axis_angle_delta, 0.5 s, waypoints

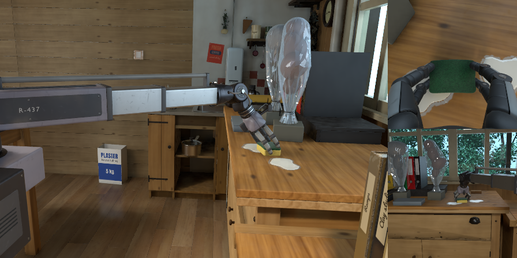R 573 -794 32, 14 -57 -81, -97 -24 0, 67, tips 18 -42 146, 18 41 146, -18 48 146, -18 -48 146. Camera -643 -578 376, 97 6 -23, 7 -100 2

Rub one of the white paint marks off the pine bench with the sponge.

position: 1.7 1.6 -0.4; rotation: 1.00 0.03 -0.01 1.5; gripper: 4.5; thumb: 0.0 0.5 0.0; index: 0.0 -0.8 0.0; middle: 0.0 -0.9 0.0; ring: 0.0 0.9 0.0
